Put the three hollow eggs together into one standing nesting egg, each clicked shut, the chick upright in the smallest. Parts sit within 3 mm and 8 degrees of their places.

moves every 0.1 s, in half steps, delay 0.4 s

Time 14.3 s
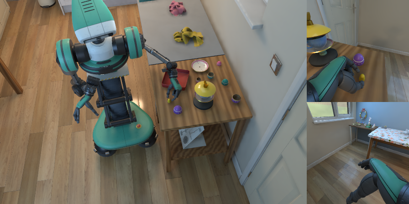C553 R389815468520584450408499462096t515488623i521606624m504606625r487607622l472604602e361836545 L514853528457579457429500570016t515475624i515432625m506456574r490460566l479461560e461808628

hold
Lt500496500i500502500
Lt500494500i500505500
Lt500494500
Lt500495500i500505500
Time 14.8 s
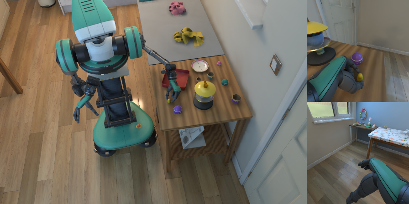C553 R389815468520584450408499462096t515488623i521606624m504606625r487607622l472604602e361836545 L513855527457579457429500570016t515475624i515432625m506456574r490460566l479461560e460809627

Lt500495500i500505500
Lt500495500i500505500
Lt500497499i500504499m500500499l500500499
Lt500496498m500500497r500500498l500500497
L502498502r500500497l501500497
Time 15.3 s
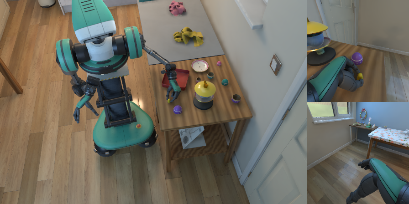C553 R389815468520584450408499462096t515488623i521606624m504606625r487607622l472604602e361836545 L513855527457579457429500570008t515469625i516436626m506456574r490460566l479461560e460809627

L507488509500496500500m500500497
L515476517500488500500m500500497r500500497l500499498
L526468530500478500500
L535464539500470500500e477472518
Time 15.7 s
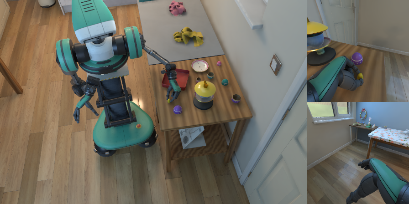C553 R389815468520584450408499462096t515488623i521606624m504606625r487607622l472604602e361836545 L513855527457579457429500570006t515468625i515438626m506456573r490460565l478461559e460809627

L541466543500464500500e486456529
L545468545502462500500e494448534
L547472545500462500500e494448532
L547474545500462500500e492452527
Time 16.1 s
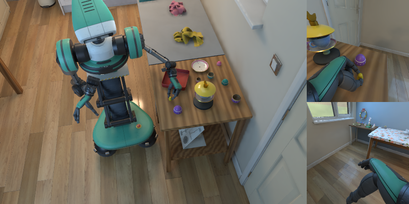C553 R389815468520584450408499462096t515488623i521606624m504606625r487607622l472604602e361836545 L516851530461579453424500564006t515468624i515438626m506456570r490460562l479460556e457807628

L545478545500460500500e493460518
L547480545500460500500t500498500i500503499m500500499r499499499l501500499e491468513
L547484547500460500500e489478507
L539490541500468500500t500499501i500502501m500500505r500500505l500501504e488490503
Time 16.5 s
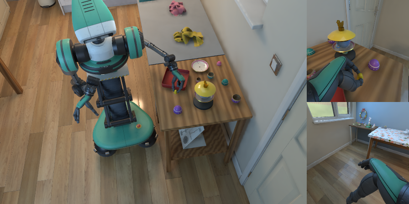C553 R389815468520584450408499462096t515488623i521606624m504606625r487607622l472604602e361836545 L526844539474580445409500542006t515468624i515438626m506456569r490460561l478460556e455798634

L521496522500482500500t500498501e494498500
L506500506t500498501i500503501m500500505e498500500
Lt500496500i501506500e496502500
Lt500495500i501506500
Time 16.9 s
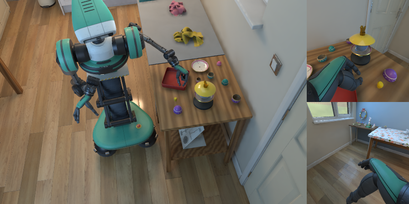C553 R389815468520584450408500462096t515488623i521606624m504606625r487607622l472604602e361836545 L536840549490580440401499516000t515464623i516442624m506456568r490459560l479460555e454791637

Lt500495500i501505499
Lt500496499i501506498m500500499
Lt500494498i501506498m500500497r500500498l501500498
Lt500496499i500501500
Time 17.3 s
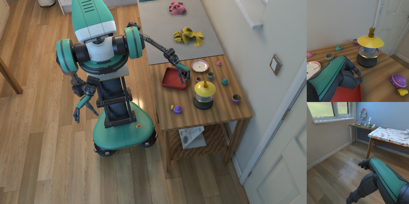C553 R389815468520584450408499462096t515488623i521606624m504606625r487607622l472604602e361836545 L539839552495580440400500508000t515462625i516445626m506456574r490459566l478461559e453790637

Li500499500m500500499r500500499l500500499
Lm500500501r500500501l500500501
Lt500494498i500503499m500500501r500500501l500500501
Lt500497499i499500500
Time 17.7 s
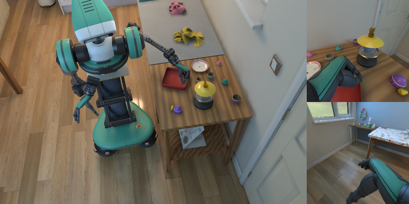C553 R389815468520584450408499462096t515488623i521606624m504606625r487607622l472604602e361836545 L539839552495580440400500508000t515461625i517450625m506456573r490459565l479461559e452790637

Li500499500m500500501
Lt501494498i501503499
Lt501493498m500500499r500500499l500500499
Lt500496499i500501500
Lt500497499i500499500m500500499
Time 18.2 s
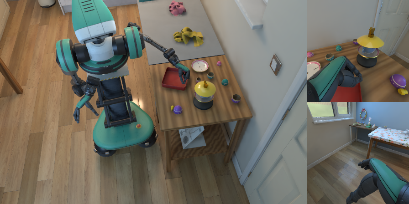C553 R389815468520584450408499462096t515488623i521606624m504606625r487607622l472604602e361836545 L539839552495580440400500508000t515460625i517449625m506456573r490460565l479461559e452790637

Lt500496499i500501500m500500501r500500501l500500501
Lt501494498i501503499m500501500r499500500l501500500
Lt501495498m500500499r500500499
Lt501494498i501504498m500500498r500500498l500499498
R500498500 L500498500m500500497r500499498
R500486500e500490500 L500488500r500499498l500499498e492504495
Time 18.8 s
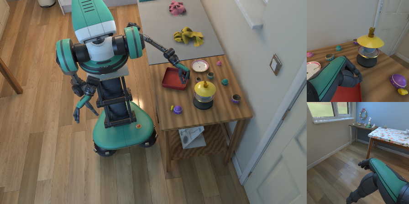C553 R389815468520584450408499462096t515488623i521606624m504606625r487607622l472604602e361836545 L539839552495580440400500508000t514460625i517449626m506456572r490460564l478461558e452790637

R500468500498500500500e500472502 L500470500m500500498r500499498e487504491
R500452502e500456502 L500454500498500500500l501500499e485498489
R500450502e502450502 L500448502e487494489
R500452500e502450502 L500452502500500500500t500496499l500500499e489492487
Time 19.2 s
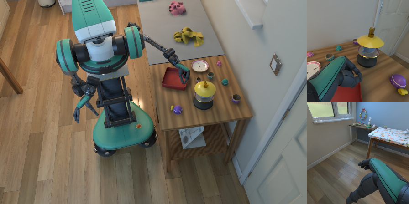C553 R389815468520584450408499462096t515488623i521606624m504606625r487607622l472604602e361836545 L539839552495580440400500508000t515459624i518448625m506457571r490459563l478460557e452790637

R500462498e497452508 L500460500i500504499e489492485
R500478498502500500500e493462512 L500476500502500500500t500496498e489498483
Le491506485
hold
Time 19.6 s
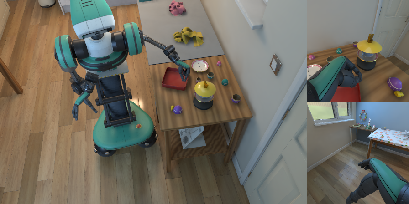C553 R389807468520584449408499462096t515488623i521606624m504606625r487607622l472604602e362828544 L539831552495579439400500508000t515458624i518447625m506457569r490458561l479460555e450790635

hold
hold
Lt501496499
Le507490509
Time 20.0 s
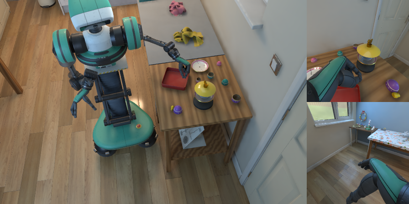C553 R389801468520584450408500462096t515488623i521606624m504606625r487607622l472604602e361821546 L539825552495579439400500508000t514458624i517447626m506457569r490458561l478460555e448790632

Le516472523
Le528456534
Le531448536
L500500498t501497499i501503499e532452530
